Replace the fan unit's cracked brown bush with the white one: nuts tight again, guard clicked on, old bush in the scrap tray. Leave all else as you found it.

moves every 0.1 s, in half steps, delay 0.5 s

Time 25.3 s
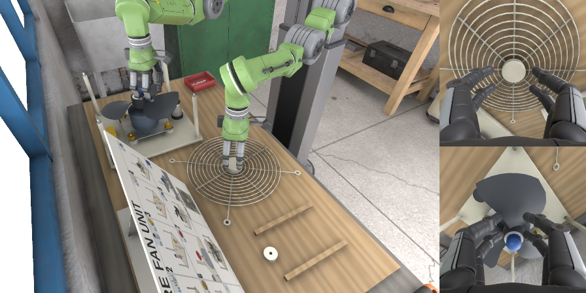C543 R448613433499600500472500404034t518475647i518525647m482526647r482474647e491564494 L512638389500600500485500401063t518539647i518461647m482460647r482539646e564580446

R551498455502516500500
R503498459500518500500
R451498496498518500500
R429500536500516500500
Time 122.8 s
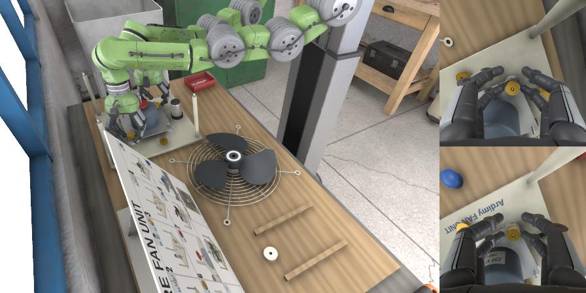C543 R444638461505598517600494503029t518477646i518522647m482522647r482477647e497591502 L431639411501599483400500497028t518522647i518477646m482477647r482522647e507578439

R490498514500500502500t500501500i500497499m500497499r500503499 L512496520515500495500t500498500i500502500m500502500r500498500
R496494537514500502500t500506498i500491497m500487496r500509497 L516496510505500493500t500501501r500501501
R510492537515502493500t500498502i500505502m500498500r500496502 L512494478489500494500t500503501m500497501
R525492514506502485500t500498501m500497500r500496502 L507494456477500498500t500503501i500497501m500497501r500504501
R523496480487502486500i500506502 L500498474482500503500t500502500
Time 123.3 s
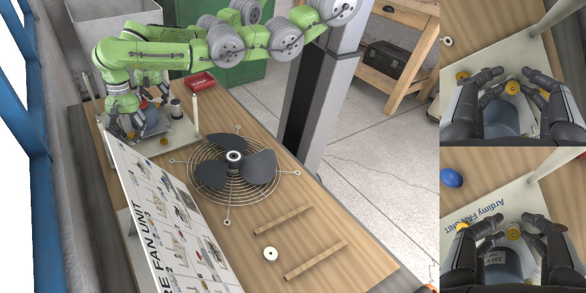C543 R444638460505599516600494504028t518478646i518522647m482522647r482477646e497592502 L431639411501599486400500497028t518521647i518478646m482478646r482522646e506578438

R513498455477502494500t500497500i500504500m500503500r500496500 L493504507495504509500r500498499
R502502473491500506500r500499500 L491502518501516508500m500499500r500498499
R493502505509500515500t500499500i500502500r500503499 L495502509503534504500i500499500
R495502517512514512500 L495500505502568500500
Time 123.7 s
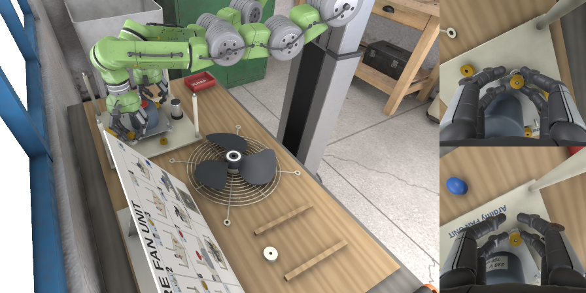C543 R444638464506598520600493503016t518482645i518515645m482518646r482485644e497590502 L433638413504599490400504497023t518520647i518480646m482480646r482523647e506575438

R502502512505532505500 L493500505500600500500t500497500i500503500m500503500r500497500
R509500505502568502500 L491498510500618500500t500495500i500505500m500505500r500495500
R514498500500600500500t500503500i500498500m500497500r500503500 L491498510500614502500i500505500m500505500r500495500
R516498497500618500500t500505500i500495500m500495500r500505500 L495498507500574502500t500498499i500504499m500504499r500497499
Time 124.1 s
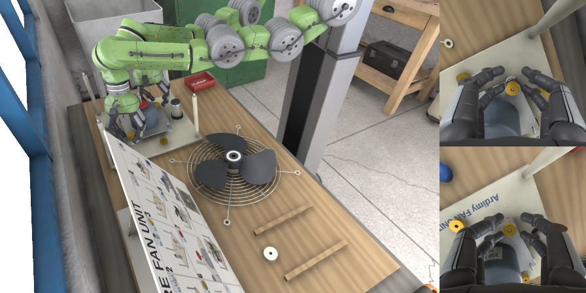C543 R446638459512599511599487503027t518478647i518521646m482521647r482476647e496591502 L431639410501598483400501499027t518522647i518478647m482478647r482524647e507578439

R515498495500614500500t500505500 Lt500494498i500509497m500511496r500491497
R510498496500574500500t500501500i500499500m500498500r500502500 L503498504500504500500t500499500i500501500m500503499r500498500
R504498501t500504498i500493497m500491497r500508497 L504498501500492500500t500501501r500498500
Rt500510496i500485494m500483493r500516493 L508498499500452500500r500497500
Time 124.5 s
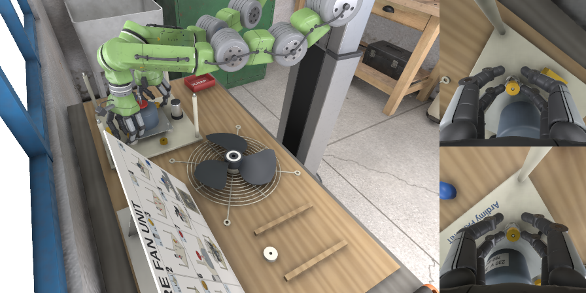C543 R446639461509598516597494477028t518478647i518522646m482522646r482478647e496592502 L429639412490599487421500561023t518519647i518480647m482480647r482521647e510581438

R503498504500492500500t500513494i500481491m500478490r500521490 L511498494500408500500m500503500
R497498507500452500500t500510495i500485493m500477489r500521490 L515498493500386500500i500499500m500504500
R493496509500410500500t500504498i500494497m500480491r500519492 L515496495500382500500r500496500
R489496510500386500500t500491505i500513507m500499501r500500502 L516496499500388498500m500505499r500496499
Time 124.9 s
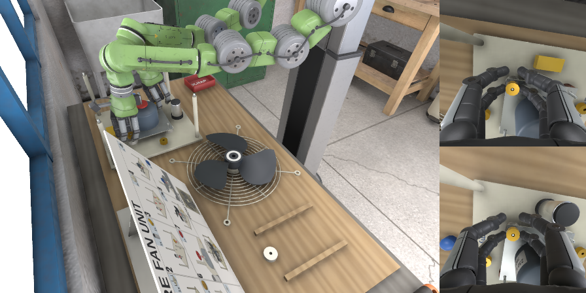C543 R448639459517598505557495418020t518482646i518518646m482519647r482481647e496593504 L428639412486599491444500583011t518514646i518487645m482482647r482518646e512581438

R489496508500382500500 L514496502498400498500r500495499
R488494504500388500500i500511505m500498501 L513492504498428500500m500506498
R490496502500400500500 L509490505498458500500
R494494501498428500500m500496499 L507492503500480500500r500495498
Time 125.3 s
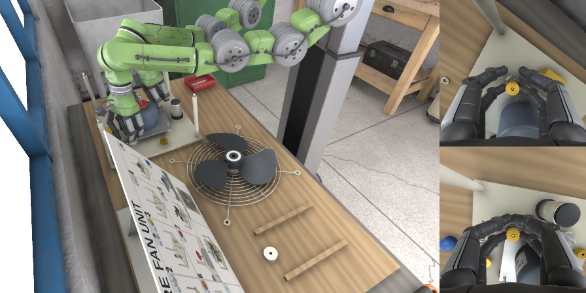C543 R448639459517598507566494425000t518492642i518504640m482518646r482483645e496592504 L429639411493599485410500543017t518517647i518484646m482481647r482519647e510581439

R498492502498458500500m500495499r500503499 Lm500507497r500494498
R500492502500482502500 L504494501
Rm500494498r500504499 Lr500494498
R502496502500500500500 Lm500508497
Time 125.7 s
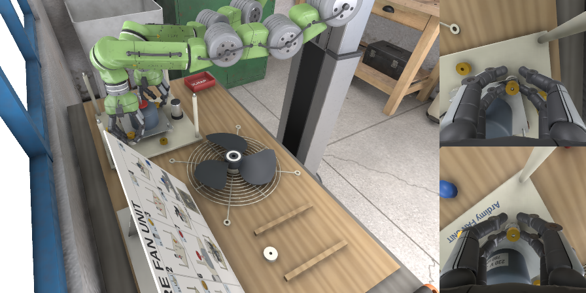C543 R445639461508598517599494488014t518485646i518514646m482519647r482481647e497587502 L432639411504599484402500479017t518517647i518484646m482481648r482518647e505577439

Rr500505498 Lr500493497
Rm500493498e501452504 Lm500509497
Rm500492497r500506498
Rr500506498 Lm500509496r500493497
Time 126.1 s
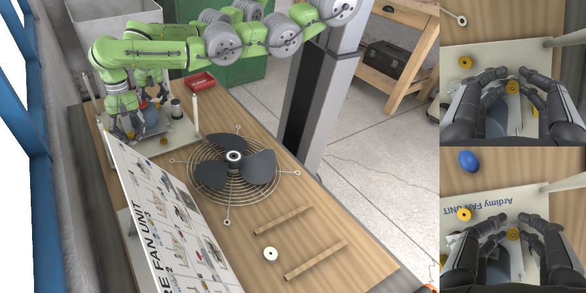C543 R443638460500598518594494534017t518483647i518516646m482520648r482481648e499587502 L432638411506599484406500466017t518517647i518484646m482481647r482518647e505576438

Rt500498500i500503500m500494497r500504498 Lt500503500i500497500m500507496r500496497
R503500504t500492500i500508500m500500497r500498498 L505498503t500508500i500491500m500501497r500502498
R503502504500508500500t500498500i500502500m500495497r500503498 L504500501500508502500t500502500i500497500m500505497r500497498
R509502505500550500500t500496500i500504500m500500498r500498498 L498502502500550500500t500503500i500496501m500502498r500501499
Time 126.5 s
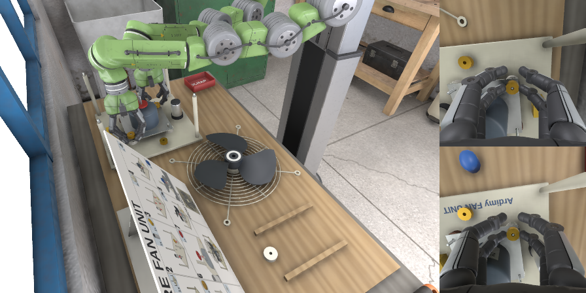C543 R443638460500598518594494534017t518483647i518516646m482519648r482481648e499586502 L432638411506599484406500466017t518517647i518484646m482481647r482518647e504576438

R515502504498594500500t500499500i500501500m500499499r500499499 L492504501500594500500i500499500
R516500501498616500500m500500499r500498499 L488502504500616500500t500501500i500499500m500501499r500502500
R516500499500620500500t500504500i500497500m500501501r500501501 L490500504500620500500t500496500i500504500m500499501r500502501
R515498495500622500500t500506499i500495500m500502501 L491498508500622500500t500497499i500503499r500500501
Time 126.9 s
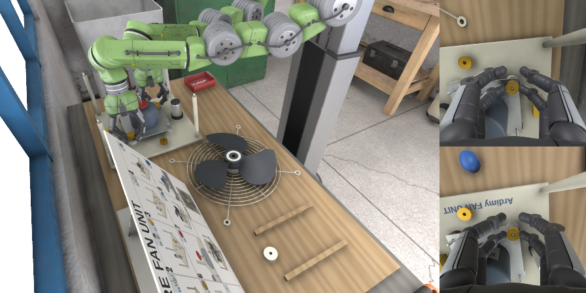C543 R443638460500598518594494534022t518481647i518519646m482519647r482481647e499587502 L432638411506599484406500466023t518520647i518481646m482481646r482518646e505576438

R513500496500614500500m500503501 L491500510500614500500t500493497i500511496m500508498r500492498
R510500498500574498500t500502500r500503501 L495500509500574500500t500487495i500519493m500518494r500481494
R506498501t500504499i500494498m500494499r500505499 L501498504t500484494i500523491m500523491r500477491
R504496501500504500500t500510496i500486494m500484495r500514495 Li500516493r500478491
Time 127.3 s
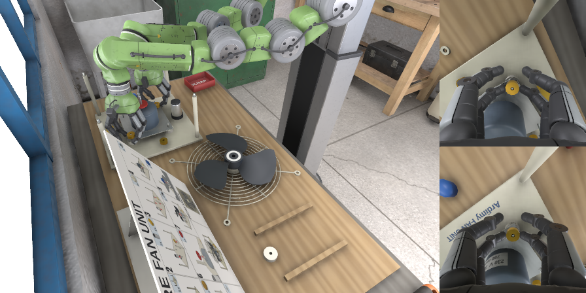C543 R446639461509598515598494479029t518477647i518522647m482520645r482480645e497588502 L430639411497599484402500521029t518523647i518477647m482480645r482520645e508580439

R503498504500492500500t500515493i500479490m500476491r500521490 L504498501500492502500t500495498i500508496
R497498507500452500500t500511495i500484493m500479492r500520491 L508498497500452500500t500501501i500499501m500513496r500488496
R493496509500408500500t500491504i500511505m500498501r500501501 L511498494500408500500t500509504i500487506m500501501r500500501
R489496510500386500500m500498501 L515498493500386500500t500509504i500487506m500501502r500499502
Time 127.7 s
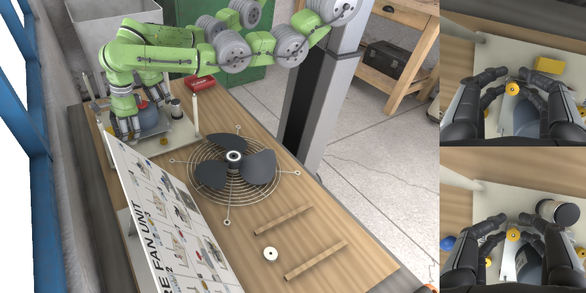C543 R448639459517598505557494418019t518483646i518518647m482522646r482481646e496593505 L428639412487599490443500582010t518514644i518488643m482482645r482518645e511582438

R489496508500382500500m500497501 L518498497500382500500t500506503
R488498504500388502500m500496500 L516496499500388500500t500502501
R490496502500400502500m500495500 L514494502500400500500m500503499r500497499
R494494501500428500500r500503499 L513492504500428500500m500504499r500496499
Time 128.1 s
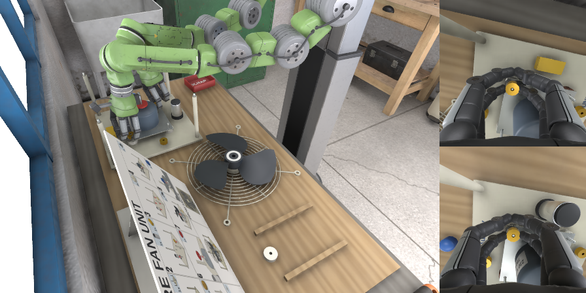C543 R448639459517598507566494425000t518493642i518504641m482518646r482483645e496592504 L428639412488599489434500575000t518508643i518496641m482482645r482517645e511582438

R498492500500458500500m500494499 L509492505498458500500m500505499
R500492502500482500500m500495498r500504499 L507492503498482500500
Rm500494498e503454504 L505492503500494500500m500506498r500495498
Rm500494497r500505499 Lm500507498
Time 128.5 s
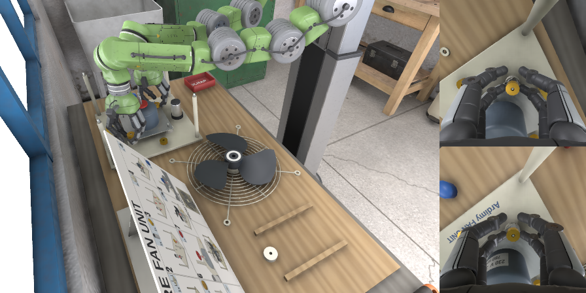C543 R445639461506598517600494497017t518483647i518516646m482519647r482481647e498587502 L431639411499599484400500502017t518517647i518484647m482481648r482519648e507579439

Rm500494497r500506498 L504496501m500507497
Rt500498500i500503500m500496497r500504498 Lt500503500i500497500m500505497r500497498
R500500502t500492500i500508500m500502498r500497498 L504500501t500508500i500492500m500499497r500503498
R502502502498508500500t500498500i500503500m500498498r500502498 L502502502500508500500t500502500i500498500m500504497r500499498
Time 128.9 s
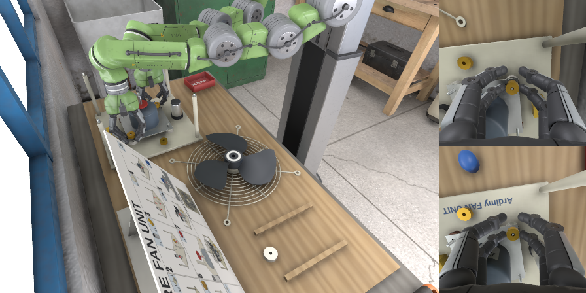C543 R443638460500598519594494533017t518483647i518516646m482519648r482481647e499586502 L432638411505599484406500467017t518517647i518483647m482480648r482519648e505577438

R509504505498548500500t500496500i500504500m500502498r500498498 L498502502500550500500t500503500i500496500m500500498r500503498
R515504506500594500500t500499500i500501500m500500499r500498500 L492502501500594500500i500499500r500502500
R516502501500616500500t500499500m500502500r500497501 L490502504500616500500t500501500r500503501
R516498499500620500500t500504500i500497500m500500501r500501501 L489500506500620500500t500497500i500503500m500501501r500500501
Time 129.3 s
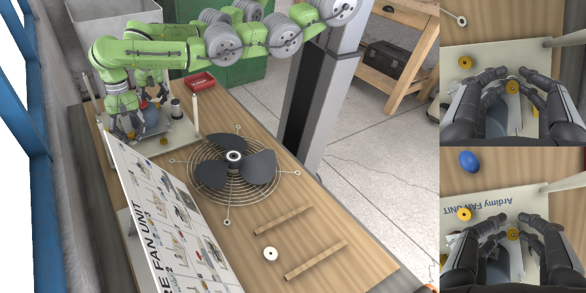C543 R443638461500598519594494533018t518483647i518517646m482518647r482481648e499586502 L432638411506599484406500466018t518517647i518483647m482481648r482519647e505576438

R516498497500622500500t500505500i500495500m500503501r500503501 L489498508500622500500t500495500i500505500m500497501r500497501
R513498496500614500500t500505500r500505500 L491496510500614502500t500495500i500505500m500497501
R510498496500572500500t500503499i500496499m500497500r500504499 L497498509500574502500r500496500
R506498501500528500500t500508497i500489496m500487497r500511496 Lt500496499i500506498m500507499r500495498
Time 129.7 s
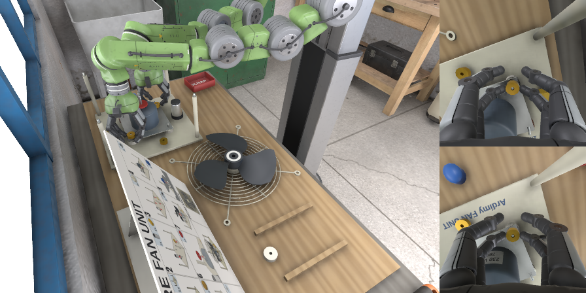C543 R444639461504598517599494511027t518478647i518522646m482520645r482480645e498587502 L432639411502599484401500489027t518522647i518478647m482480645r482520645e507579439

Rt500513494i500481492m500478493r500519492 Lt500491497i500514495m500516496r500486495
R503498504500492498500t500514494i500480491m500476491r500523490 L504498499500492500500t500486494i500521491m500524492r500479491
R499496506500452500500t500508497i500488495m500479492r500521491 L508498497500452500500t500489495i500516493m500521492r500480492
R494496511500408500500t500491504i500512505m500498501r500501501 L511498494500408500500t500508503i500489504m500502501r500499501
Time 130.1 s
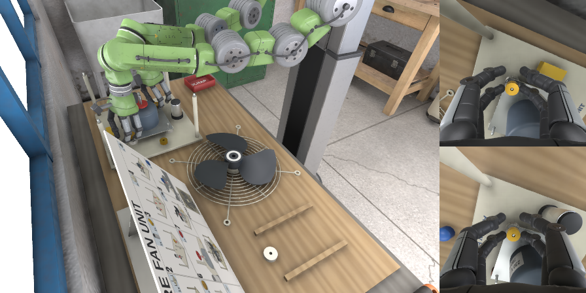C543 R447639460516598509572494431022t518481647i518519647m482522646r482480647e496592504 L428639412489599488427500569022t518519647i518481647m482479646r482520646e511582438

R489496510500384500500 L515496495500386500500
R489496506500382500500m500497501 L518496497500384500500m500502501
R488498504500388500500m500496500 L516498499500388498500m500503500r500497500
R490496502500400500500i500502501m500495499 L514496502500400498500m500504499
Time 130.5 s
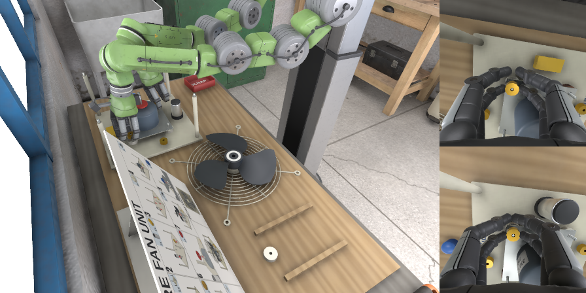C543 R448639459517598505557494418000t518493642i518505641m482519646r482483646e496593504 L428639412486599491443500582000t518509644i518494642m482482646r482518646e511582438

R494494501500428500500r500503499 L513494504498428500500m500504499r500496499
R498492500500458502500m500495498 L511492504498458500500m500505499
R500492502498482502500m500494498r500504499 L507492503500480500500r500495498
hold
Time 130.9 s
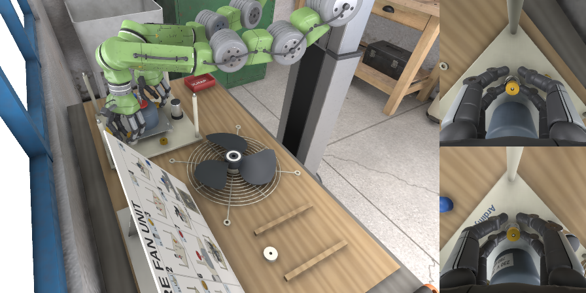C543 R446638460511598515595494468012t518485646i518513645m482520647r482482647e497587502 L430639411494599485405499532012t518515646i518487646m482481647r482519647e508581439

R503496504500500500500r500505498 Lm500505498r500495498
Rm500493498 Lm500506498r500495498
Rr500506498 Lr500494498
Rm500493497r500506498 Lm500506498
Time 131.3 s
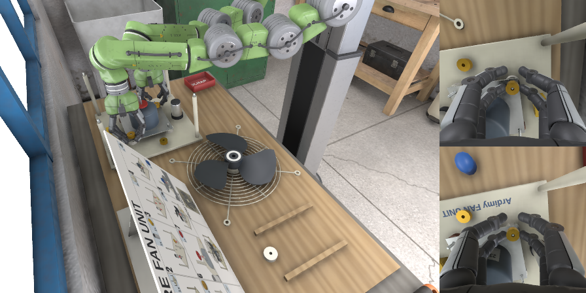C543 R443638460500598519595494531017t518484646i518517647m482519648r482481648e499586502 L432638411505599484405500469017t518517647i518484646m482481648r482519648e505577438

Rr500507498 Lm500507497
Rm500492497 L507496503r500493498
Rr500508497
hold
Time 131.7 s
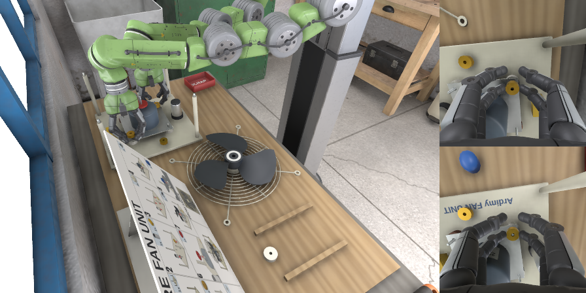C543 R443638460499598518594494534017t518484646i518517647m482518648r482481647e500586502 L432638411506599485406500466017t518517647i518484646m482481647r482518647e505576438

Rm500492497 Lm500508498r500492498
Rr500508497
Rm500491497r500509497
R502498502t500494500i500506500m500497497r500503497 L505494503m500508497
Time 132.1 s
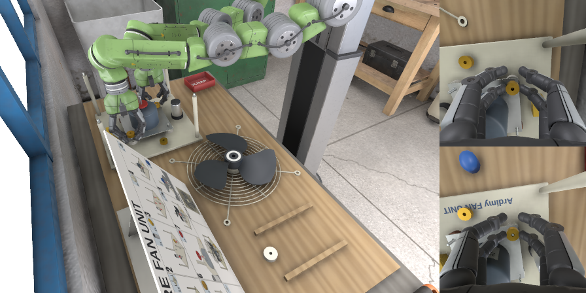C543 R443638461499598518594494534017t518484646i518517647m482518647r482481647e500586502 L432638411506599485406500466017t518517647i518484646m482482647r482518647e505576438

R502502502t500491500i500508500m500501497r500499497 L505490503m500509497r500491497
R505504503500526500500t500495500i500505500m500499497r500501497 L504486501
R511502504498574500500t500498500i500503500m500500498r500500498 L504482501
R515500504498608500500t500501500i500499500m500499500r500501500e480494503 L504478501t500502500i500498500m500507497r500492497e496492499
R516500501500620500500r500500501 L505474503e498488500
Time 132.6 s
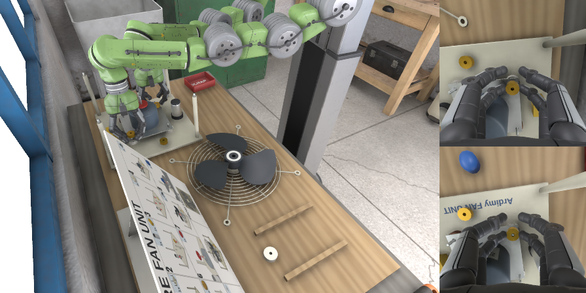C543 R443638461499598519594494534017t518484646i518517647m482518647r482481647e500586502 L432638411506599485406500466017t518517647i518484646m482482647r482518647e505576438

R518498499500620500500t500505500i500495500m500503502r500501502 L505478503e498486500
R515498495500622500500i500495500r500496502 Lr500493497
R512498496500596498500t500505500i500495500m500503501
R506498499500548498500t500502499i500496498m500496499r500504499 L504496501r500493497
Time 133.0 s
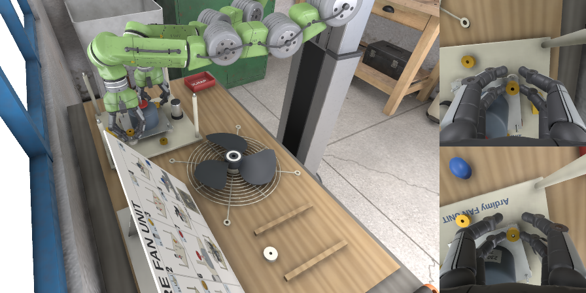C543 R444639461504598518599494511030t518477646i518523647m482519644r482481644e498587502 L432635411506599485406500466017t518517647i518484646m482482647r482518647e505575438

R504498501500514500500t500507497i500489496m500486496r500514496
Rt500501500i500499500m500496500r500504500
R501498504500474500500t500501500i500498500m500497499r500502499
R495498509500428500500t500505498i500492497m500488496r500512496
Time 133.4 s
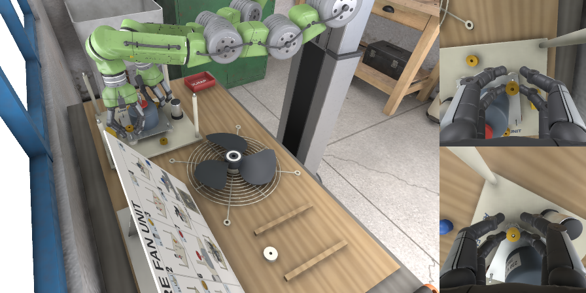C543 R448639460516598508572495431023t518481646i518520647m482522646r482480646e496590504 L433632411506599485406500466021t518518647i518482646m482482647r482518647e505574438

R491498510500394500500t500513494i500482491m500479491r500521491
R489496508500382500500i500482492m500479491r500521491
R489496506500384500500t500506498i500491496m500481492r500518492 Lr500493498
R490496504498390500500t500491505i500513506m500498502r500499502
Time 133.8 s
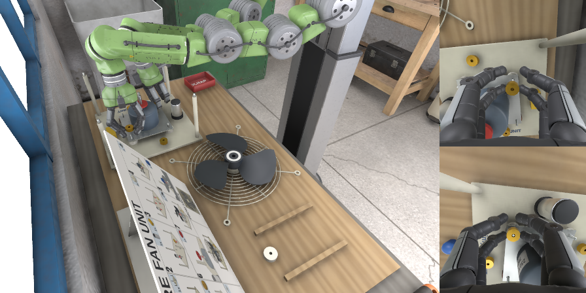C543 R448639459517598505555494417010t518486645i518512644m482520646r482482646e496592505 L433632411506599485406500466021t518518647i518482646m482482646r482518646e505574438

R492492501498414500500t500491504
R496490501500444502500m500497502
R500492502500470502500m500496500
Rm500496499
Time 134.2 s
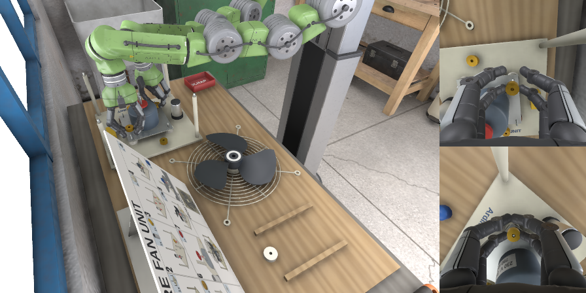C543 R446639460511598515594494467000t518492642i518504641m482519645r482484645e497587502 L433632411506599485406500466021t518518647i518482646m482482646r482518646e505574438

Ri500501500m500496499r500503499
R500498502m500496498r500504499
Rm500496498
Rr500505498
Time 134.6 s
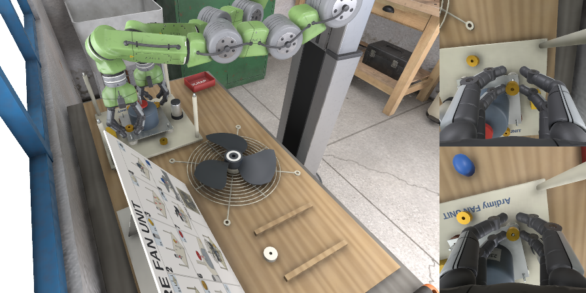C543 R444638460502598518596494526013t518485646i518513646m482519648r482481647e499585502 L433632411506599485406500466021t518518647i518482646m482482646r482518646e505574438

Rm500495498
Rr500505498
R503494504
R503490504m500494498r500505498 Lr500494498
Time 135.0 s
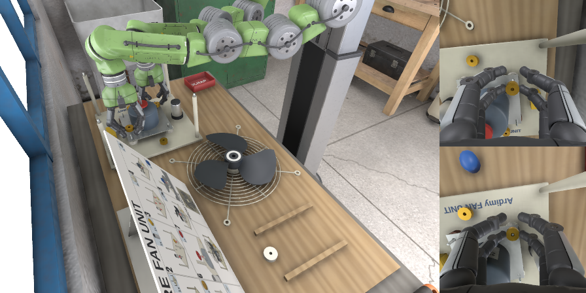C543 R443638460499598518594494534017t518483646i518516647m482518648r482481648e500585502 L433632411506599485406500466021t518518647i518482646m482482646r482518646e505574438

R502484502r500506498
R502480502t500499500i500502500m500495498r500504498
R502476502 Lr500493499
R503476504
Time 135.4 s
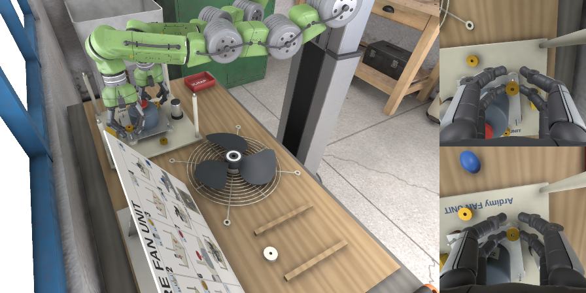C543 R443638460499598518594494534018t518483646i518517647m482518647r482482647e500585502 L433632411506599485406500466021t518518647i518482646m482482646r482518646e505574438

R502482502m500496498r500505498 Lm500507498
Lr500493498
hold
hold
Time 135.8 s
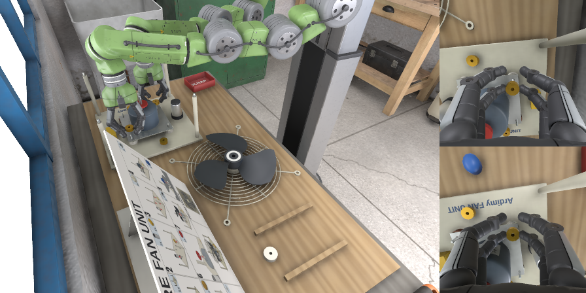C543 R443635460499598518594494534018t518483646i518517647m482518647r482482647e500583502 L433632411506599485406500466021t518518647i518482646m482482646r482518646e505574438

R497492507500498500500 L510492498r500493497
R488488510500496500500r500505499 L519488493500496500500
R467496522500492500500 L540496483500490500500
R448510531500486500500 L558510474500486500500
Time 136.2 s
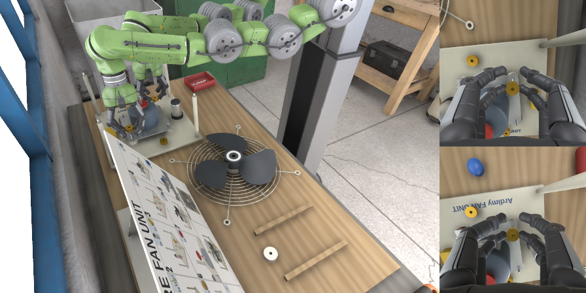C543 R443632460499598518594494534020t518482646i518518647m482518646r482481646e499581502 L433632411506599485406500466021t518518647i518482646m482482646r482519647e505574438

R445518534500486500500 L562520471500486500500
R454520528498488500500 L553522475500488500500
R473530519498492500500m500496499 L534532484500492498500
R489540510 L517540493
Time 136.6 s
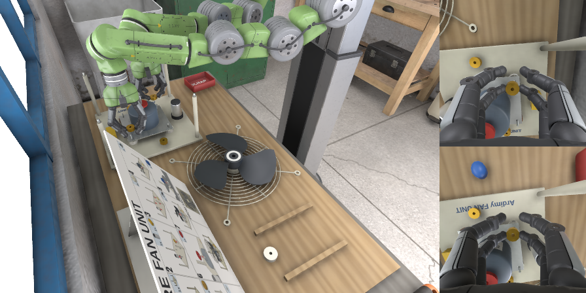C543 R441631462499598518593494535020t518482646i518519647m482518646r482481646e499580502 L435631410506599485407500464021t518519647i518482646m482482646r482518647e506575438

R497540505500498502500 L508540499
R500530502t500497500i500503500m500499499r500502499 L504530501t500503500i500497500m500504499r500496498
R504516501t500491500i500508500m500506499r500496499 L503518504t500508500i500491500m500497499r500503498
R504506501t500490500i500510500m500510499r500492499 Lt500510500i500490500m500493499r500507498
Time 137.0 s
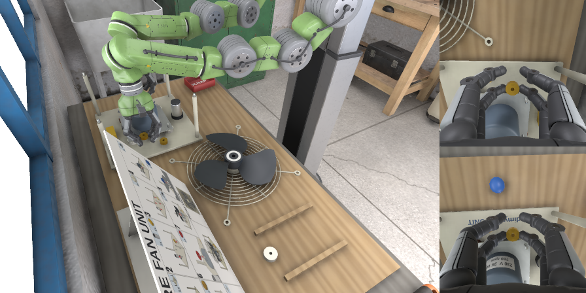C543 R431634467498598518590494543020t518482646i518519647m482518646r482481647e493580504 L445634405507599485410500456021t518519647i518482646m482482646r482518647e515584436

Rm500510500r500490499 L502498502m500492499r500509499
R503498504r500492501 Lm500492500r500508501
R503496504m500503501 Lm500495501
R503492504 L502492502m500497501
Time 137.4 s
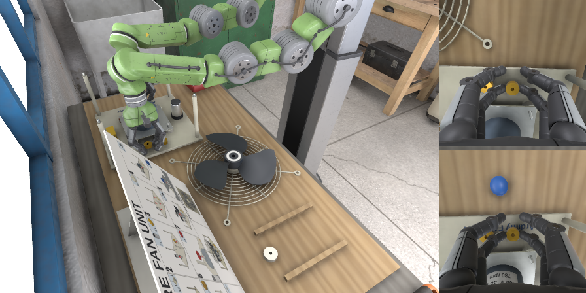C543 R429642468498598518589494545023t518480647i518520647m482519646r482481647e492584504 L447643404508599486411501455024t518520647i518480646m482481647r482519646e516589436

R502478502 L502476502m500498501r500501501
R502462502 L502460502
R502454502 L504456501
R505460503 L504460501
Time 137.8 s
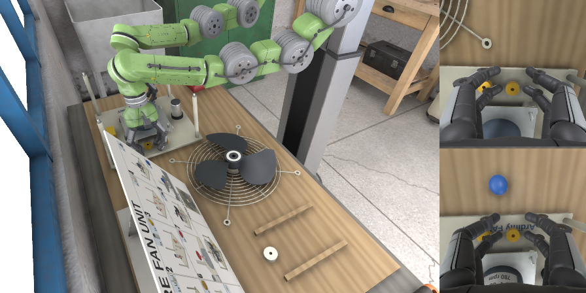C543 R429643468497598518589494545041t518472647i518529647m482529646r482472646e492585504 L447643404508599485411500455041t518529647i518472646m482473646r482527645e516589436

R503474504 L502474502
hold
hold
L502498502
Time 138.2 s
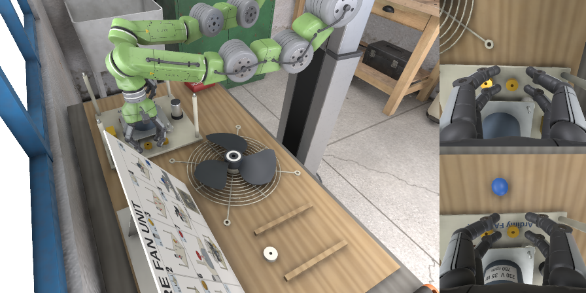C543 R429638468497598518589494545041t518472647i518529647m482530647r482471647e492583504 L447638403508599485411500455042t518529647i518471646m482471647r482529646e516587436

hold
R502488502e496488499 L504488501e498490500
R502474502e496474499 L502474502e498476498
R502458502e496460499 L502458502e496460499
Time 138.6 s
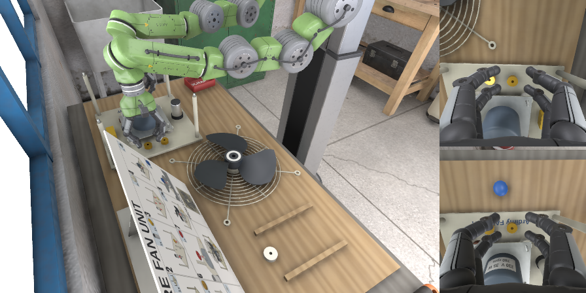C543 R429634468497598518589494545041t518472647i518529647m482530647r482471647e492580504 L447634404508599485411500455042t518529647i518471646m482471647r482529647e515584435

R505450503e498452498 L503448504e496452499
R505442503e498446498 L505444503e496448499
R505448503e496448499 L503448504e498448498
R502450502e496450499 L502452502e496450499
